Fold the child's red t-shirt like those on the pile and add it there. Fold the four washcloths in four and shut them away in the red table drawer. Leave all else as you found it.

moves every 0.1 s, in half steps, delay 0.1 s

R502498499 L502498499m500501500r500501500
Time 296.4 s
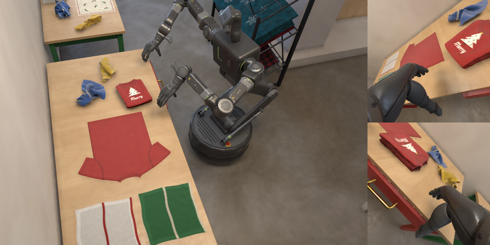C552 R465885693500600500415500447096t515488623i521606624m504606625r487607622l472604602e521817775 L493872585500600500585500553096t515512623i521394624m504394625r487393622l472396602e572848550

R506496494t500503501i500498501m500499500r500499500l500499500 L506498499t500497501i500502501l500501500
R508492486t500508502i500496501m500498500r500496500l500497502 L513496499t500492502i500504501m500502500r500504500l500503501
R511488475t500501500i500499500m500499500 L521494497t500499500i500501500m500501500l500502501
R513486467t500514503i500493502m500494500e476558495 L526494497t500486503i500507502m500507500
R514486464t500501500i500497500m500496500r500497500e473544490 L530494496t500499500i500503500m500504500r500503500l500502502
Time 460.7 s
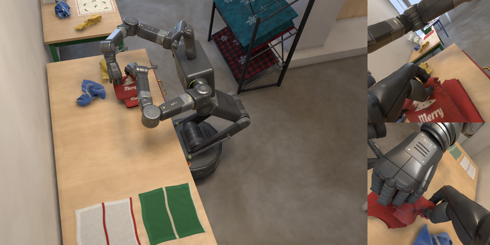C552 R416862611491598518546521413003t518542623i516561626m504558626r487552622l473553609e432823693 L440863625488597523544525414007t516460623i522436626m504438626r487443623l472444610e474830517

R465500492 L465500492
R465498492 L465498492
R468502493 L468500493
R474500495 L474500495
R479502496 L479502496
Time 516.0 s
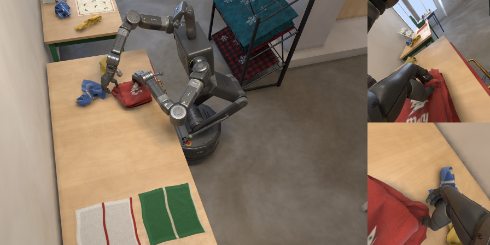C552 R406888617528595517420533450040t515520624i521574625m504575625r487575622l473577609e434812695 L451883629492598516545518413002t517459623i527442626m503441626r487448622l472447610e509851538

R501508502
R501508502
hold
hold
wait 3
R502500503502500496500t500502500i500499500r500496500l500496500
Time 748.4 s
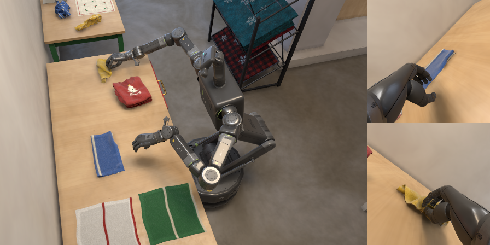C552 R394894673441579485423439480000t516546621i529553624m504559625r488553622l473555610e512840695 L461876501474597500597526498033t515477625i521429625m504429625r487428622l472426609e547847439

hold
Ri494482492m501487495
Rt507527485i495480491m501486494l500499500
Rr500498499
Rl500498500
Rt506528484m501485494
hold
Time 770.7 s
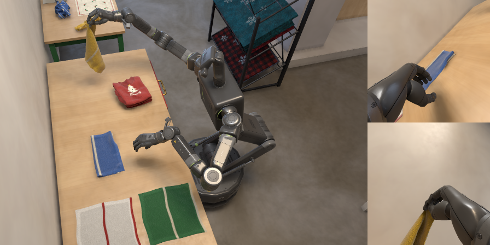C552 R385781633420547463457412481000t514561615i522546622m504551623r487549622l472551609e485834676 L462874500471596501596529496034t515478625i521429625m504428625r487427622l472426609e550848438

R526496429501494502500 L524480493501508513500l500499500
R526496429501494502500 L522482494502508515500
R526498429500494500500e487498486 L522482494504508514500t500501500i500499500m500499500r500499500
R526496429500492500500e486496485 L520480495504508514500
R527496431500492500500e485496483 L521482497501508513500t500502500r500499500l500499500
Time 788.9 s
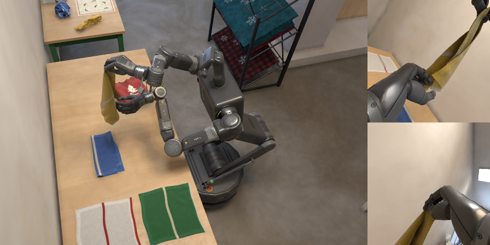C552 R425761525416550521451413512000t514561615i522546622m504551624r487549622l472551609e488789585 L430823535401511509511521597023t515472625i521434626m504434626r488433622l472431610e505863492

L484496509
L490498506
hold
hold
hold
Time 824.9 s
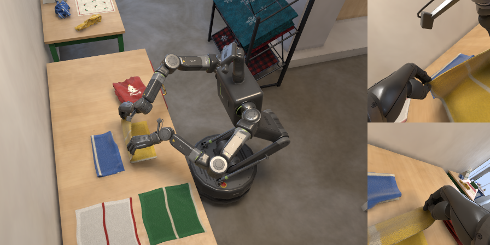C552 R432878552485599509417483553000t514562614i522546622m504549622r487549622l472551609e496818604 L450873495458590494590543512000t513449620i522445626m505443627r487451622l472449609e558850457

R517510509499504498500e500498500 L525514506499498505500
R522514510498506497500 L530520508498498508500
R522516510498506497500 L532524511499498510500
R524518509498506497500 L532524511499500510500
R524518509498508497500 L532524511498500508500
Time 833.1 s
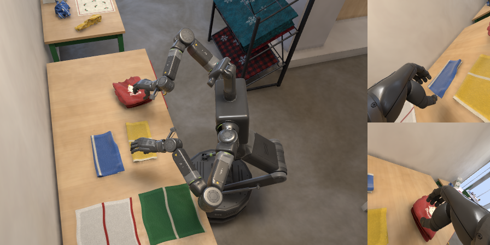C552 R454853576473595515416469545045t515517624i521577625m504576626r487577622l472579609e516793630 L458859486460591512587542475045t515483624i521423625m504423625r487423622l472420610e540840409

hold
hold
hold
hold
hold
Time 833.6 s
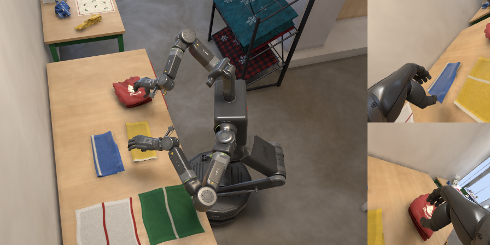C552 R454853578473595515417469546045t515517624i521577625m504576626r487577622l472579609e516793629 L457858487460591512587542474045t515483624i521423625m504423625r487423622l472420610e539840409

hold
hold
hold
R503498501
R503502498499498498500
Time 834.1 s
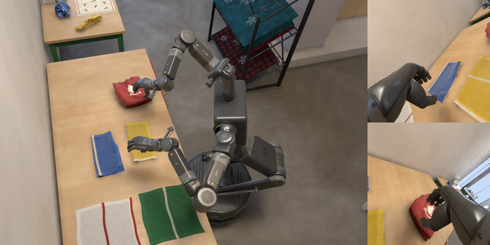C552 R454853577473595515417469546045t515517624i521577625m504576626r487577622l472579609e516793629 L457858487460591512587542474045t515483624i521423625m504423625r487423622l472420610e539840409

R504506495498498497500
R508510490496496493500
R513514486495494491500e490520506
R514520480493490488500e487528510
R519526477491488484500e485536514
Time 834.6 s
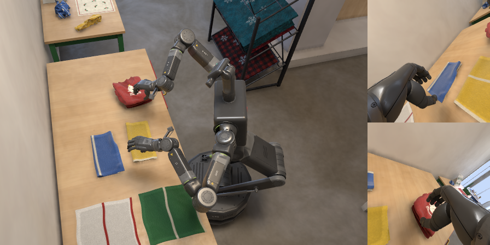C552 R456856574477597512414474544045t515517624i521577625m504576626r487577622l472579609e515796630 L457858487460591512587542474045t515483624i521423625m504423625r487423622l472420610e539840409

R521528472489486481500e485538514 L501498502
R526528469488484479500e485540514
R528530465484482477500e484548516
R533530462481480476500e485552518
R536530463480478474500e485564522
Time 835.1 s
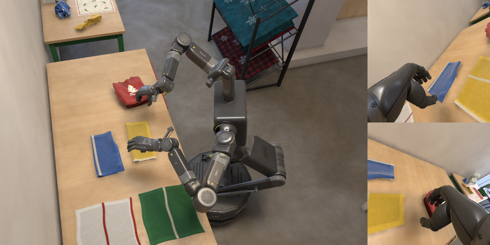C552 R461863567491600501407492535045t515517624i521577625m504576626r487577622l472579609e512804633 L457858487460591512587542474045t515483624i521423625m504423625r487423622l472420610e539840409

R538526462479476475500e487568521
R541524462476476475500e490572522
R542518464473474474500e494578525
R541512467471474475500e497578523
R539508472468474477500e503584526
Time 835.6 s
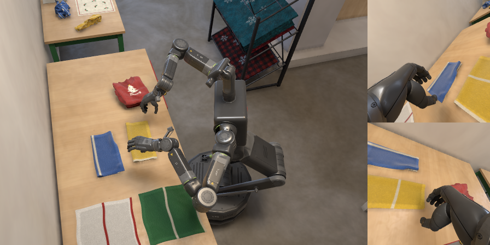C552 R471869557515597483403517515045t515517624i521577625m504576626r487577622l472579609e509820638 L457858487460591512587542474045t515483624i521423625m504423625r487423622l472420610e539840409

R538502478465474479500e510586529
R536498486463474480500e516592528
R533492493460474484500e523592528
R527488503460478486500e531592528
R523486512460480491500e538590529
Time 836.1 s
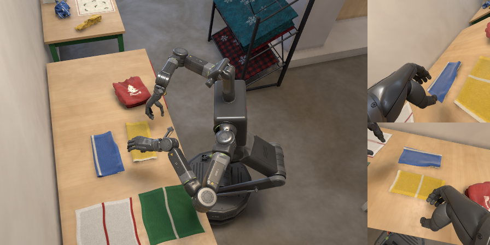C552 R481869550539583460408535482045t515517624i521577625m504576626r487577622l472579609e513846646 L457858487460591512587542474045t515483624i521423625m504423625r487423622l472420610e539840409

R518484522459484494500e546590527
R514484531460486498500e554584529
R511486542459490501500e561582529
R508486553461494504500e567576528
R504488562463496508500e574570528
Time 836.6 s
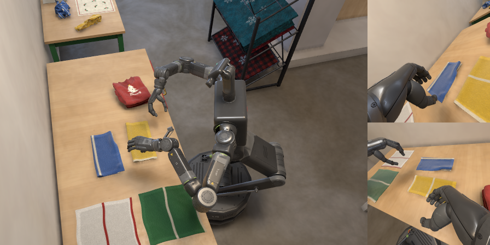C552 R485865555547566442412528462045t515517624i521577625m504576626r487577622l472579609e523863652 L457858487460591512587542474045t515483624i521423625m504423625r487423622l472420610e539840409

R504490570465500511500e580560525
R505492576467504515500e584554525
R507494584471506517500e589546525
R509496587476508519500e589536525
R510496589482512520500e588526523
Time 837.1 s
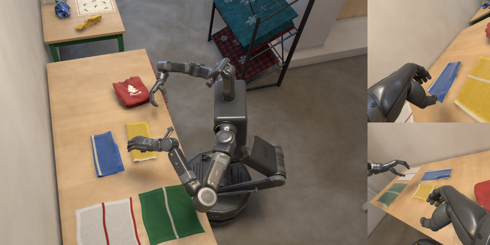C552 R485863572540551424410507457045t515517624i521577625m504576626r487577622l472579609e543877658 L457858487460591512587542474045t515483624i521423625m504423625r487423622l472420610e539840409

R513498590485514522500
R515498589489514525500
R514498587495514526500
R512502583502516527500e577500513
R509508583508520530500e575498509
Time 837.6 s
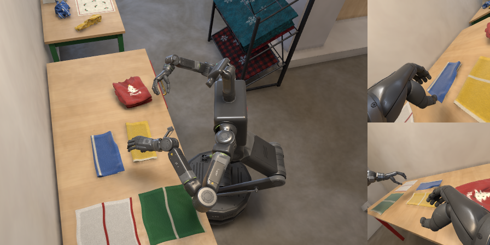C552 R487862593521548415407484468045t515517624i521577625m504576626r487577622l472579609e565881664 L457858487460591512587542474045t515483624i521423625m504423625r487423622l472420610e539840409

R507512584514522531500e573500506
R505516585518522531500e570502501
R508518586522522529500e566498498
R511518586524522525500e565494497
R514516584528522523500e562490499
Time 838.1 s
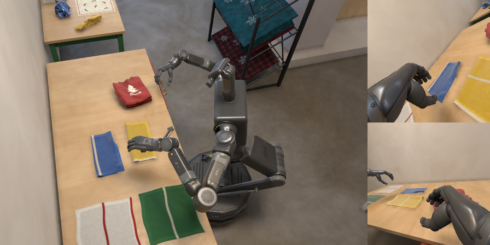C552 R487866615491560420409463482045t515517624i521577625m504576626r487577622l472579609e583881665 L457858487460591512587542474045t515483624i521423625m504423625r487423622l472420610e539840409

R517512580529520522500e557486499
R519510579532518519500e556482500
R520506574531516517500e550480499
R521504571531516514500e547478498
R522502566531514514500e547478498
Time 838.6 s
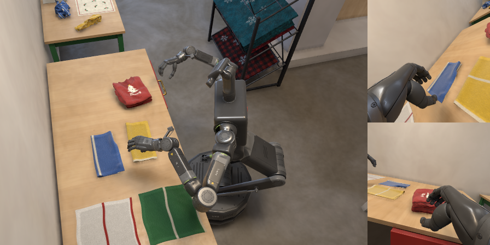C552 R491870636467573440414451486045t515517624i521577625m504576626r487577622l472579609e597878664 L457858487460591512587542474045t515483624i521423625m504423625r487423622l472420610e539840409

R522498561532512511500e539476500
R521496555528510509500e535476500
R518494550527508507500e531476501
R517494545526508508500e530476499
R516492539525506506500e525480499
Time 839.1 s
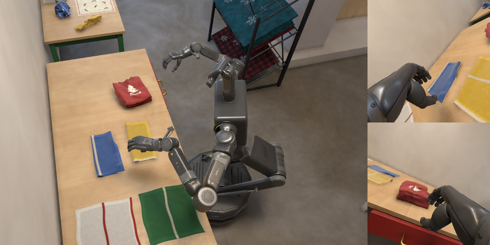C552 R495870652455582464418446482045t515517624i521577625m504576626r487577622l472579609e607872664 L457858487460591512587542474045t515483624i521423625m504423625r487423622l472420610e539840409

R515492533521506504500e522484499
R512492528518504503500e516486500
R510492524515502503500e514484501
R508494518511502503500e511490498
R505494513508502502500e506494499
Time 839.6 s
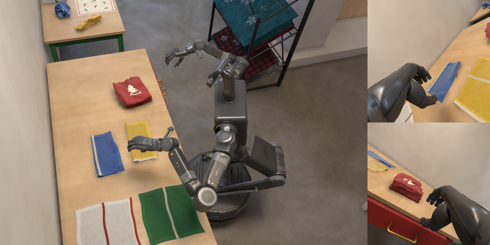C552 R499869661450585480419447476045t515517624i521577625m504576626r487577622l472579609e612868664 L457858487460591512587542474045t515483624i521423625m504423625r487423622l472420610e539841409

Re506498499
R501498502
hold
hold
hold
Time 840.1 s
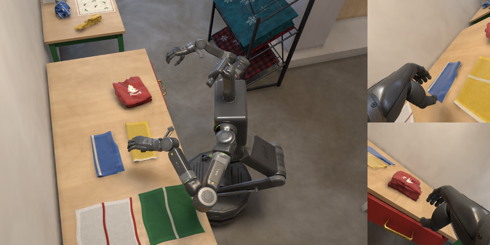C552 R499868663449585484419447474045t515517624i521577625m504576626r487577622l472579609e613867663 L457858487460591512587542474045t515483624i521423625m504423625r487423622l472420610e539840409

hold
R498498497
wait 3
R497512499t500501500i500499500
R494526497502500499500t500502500i500498500m500499499r500498500l500499500
R491544496t500505500m500498499
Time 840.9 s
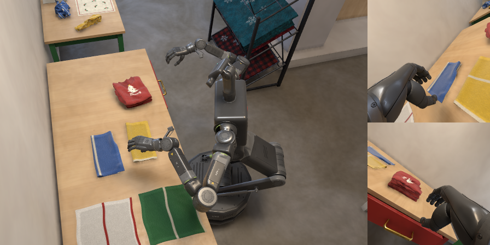C552 R499870662449585484419447474044t515517624i521576625m504576626r487577622l472579609e613868663 L457858487460591512587542474045t515483624i521423625m504423625r487423622l472420610e539840409

R488556495t500502500m500498500r500498500l500498500
R488564495501500497500t500505500i500498500r500498500
R488566495t501513498i500493500m500497500r500498500l500497500e500508496
R488564495t500499500i500501500m499500500r500498500e498508497
R488564495t500506499i500496500m500497500r500498500l500497500
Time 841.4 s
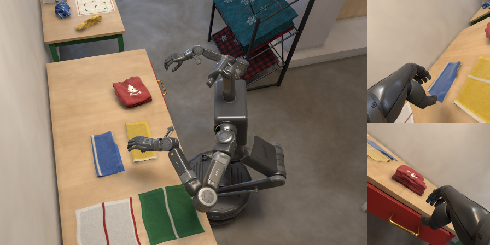C552 R496883661451586484418448474034t516524624i521573625m504574625r487574622l472577609e612870662 L457858487460591512587542474045t515483624i521423625m504423625r487423622l472420610e539840409

R486564496501500497500t499495501i501500500m500498500r500498500
R486564496t499499501i500498500r500497500l501498500
R487564494t500499500r500498500
R488562495t500507499i500497500m500498500r500498500l500498500
R491552496502500499500t500502500i500499500m500499500e492512498
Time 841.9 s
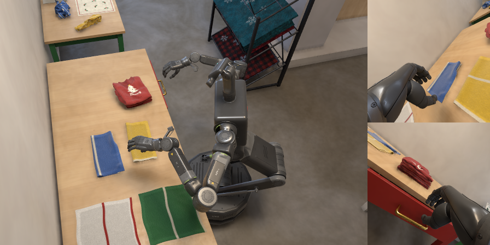C552 R493901660452586484418449474031t515525624i521571625m504571625r487571622l473573609e610875661 L457858487460591512587542474045t515483624i521423625m504423625r487423622l472420610e539840409

R492536498t501508498i500496499m500498499l500499500
R496520498t500496501i500501500m500499500
Ri500501501
hold
hold
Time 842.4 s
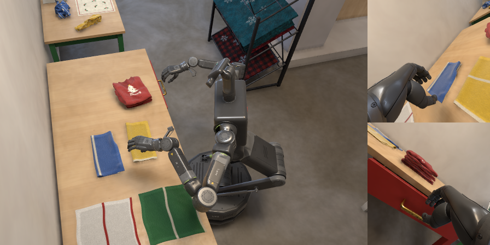C552 R492907660452587485418450473028t515527624i521569625m504569625r487570622l472572609e609876661 L457858487460591512587542474045t515483624i521423625m504423625r487423622l472420610e539841409

hold
R494516497t500501500i500499499m500499500r500499500l500499500
R488534495t500502500i500498499m500498500r500498500l500498500
R485544495t500505499i500496499m500499500
R487540494t500501500i500499500m500499500
R487540494
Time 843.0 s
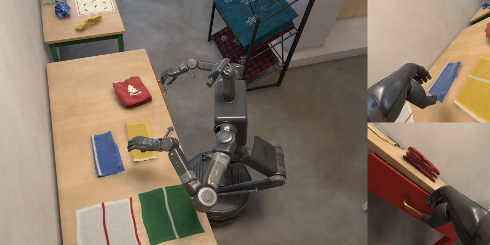C552 R490913659452587485418450473026t515527624i521568625m504568625r487568622l472570609e607879660 L457858487460591512587542474045t515483624i521423625m504423625r487423622l472420610e539841409

R489540493
R490534494
R493526495
R496514498
hold
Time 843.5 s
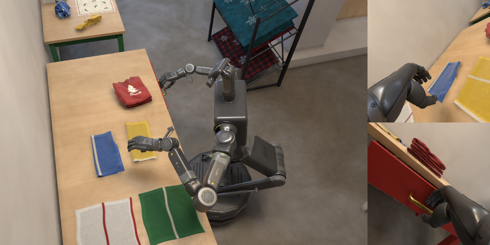C552 R487922658452587485418450473026t515527624i521567625m504567625r487568622l472570609e603885657 L457858487460591512587542474045t515483624i521423625m504423625r487423622l472420610e539841409

hold
Rt500503500i500498500m500498500r500497500l500497500
Rt500504499i500499500m500499500
Rt501516495i500493498m500496499
Rt500501500i500500501m500501500
Rt501509498i500496499m500497499
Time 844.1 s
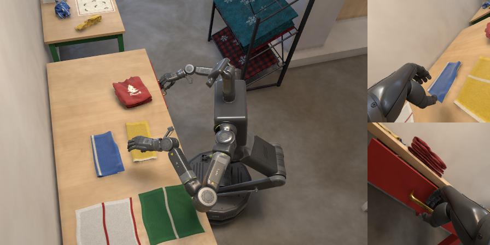C552 R487923658452587485418450473013t516536622i521563624m504565625r487565622l472567609e603885657 L457858487460591512587542474045t515483624i521423625m504423625r487423622l472420610e539841409

Rt502516494i500491497m500495498
Rt502520492i500489496m500493498r500497500l500496500
Rt503525488i499486495m500493498r500495500l500495500
Rt503526486i499484494m500493497
Rt503527486i499483494m501492497r501494498l500497500
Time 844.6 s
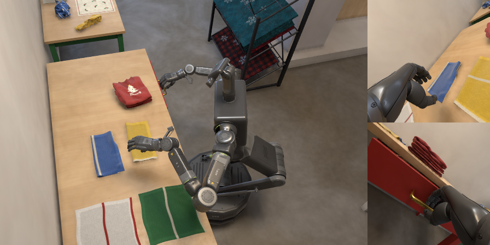C552 R487923658452587485418450473006t516540621i521561624m504562624r487563622l472564609e603885657 L457858487460591512587542474045t515483624i521423625m504423625r487423622l472420610e539841409

Rr501494498
Rt504527486m501491498l500498500
Rt504528485i499483493
Rm500492497
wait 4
R501492502
hold
hold
R504492502
R506492503
R512492505
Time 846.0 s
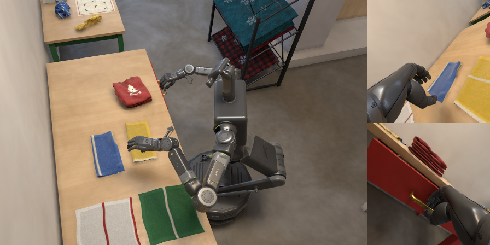C552 R487923658453587485418450473005t516540622i520560624m505560624r488561622l472560609e603885657 L457858487460591512587542474045t515483624i521423625m504423625r487423622l472420610e539841409

R516492507
R521492508t504529485i500481492m500489495r500494498l500498500
R526492508
R528492509e521490497
R529492511
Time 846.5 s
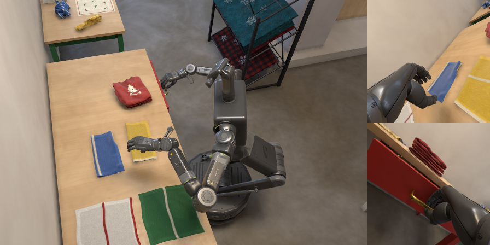C552 R490923659452587485418450473005t516542622i519561625m504561625r487562622l472558609e606885656 L457858487460591512587542474045t515483624i521423625m504423625r487423622l472420610e539840409

R530492512
R533492513
R536492514
R539492515
R541492515
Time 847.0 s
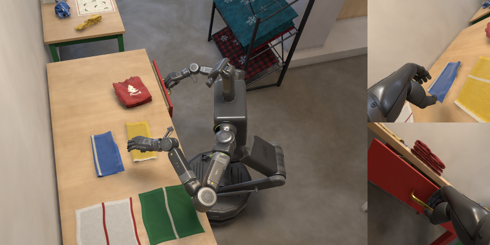C552 R496923661453587485418450473005t516541622i519561625m504561625r487562622l472558609e610885654 L457858487460591512587542474045t515483624i521423625m504423625r487423622l472420610e539840409

R542492517
R545492518t504527486i501479492r501493497
R548492518
R551492519
R553492520
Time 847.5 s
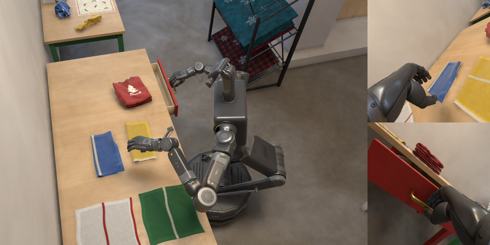C552 R505923664452587485418450472005t516541622i520561625m504561625r487562622l472558609e616885650 L457858487460591512587542474045t515483624i521423625m504423625r487423622l472420610e539840409

R556492521e534490483
R559494521
R560494523
R561492522
R564492523
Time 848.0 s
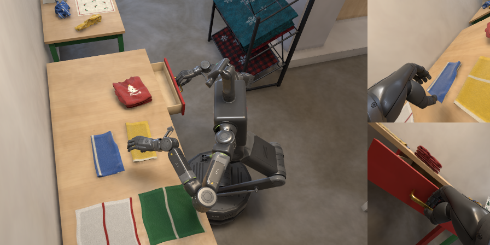C552 R518923668452587485418450472005t516541622i520561625m504561625r487562622l472558609e624884644 L457858487460591512587542474045t515483624i521423625m504423625r487423622l472420610e539841409

R565494524
R557494522
R545494518t503528485i500480491m501488494r500494498
R529494513
R517494509
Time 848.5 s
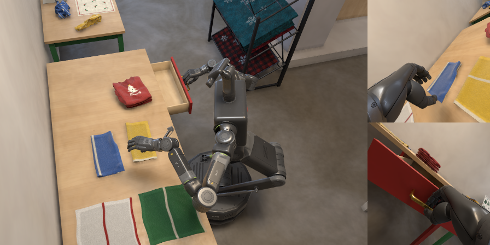C552 R529923671452587485418450472005t516541622i519560625m505561625r487562622l472558609e629883640 L457858487460591512587542474045t515483624i521423625m504423625r487423622l472420610e539841409

hold
hold
R519492509e511488498
R530492512
R540492516
R540494516
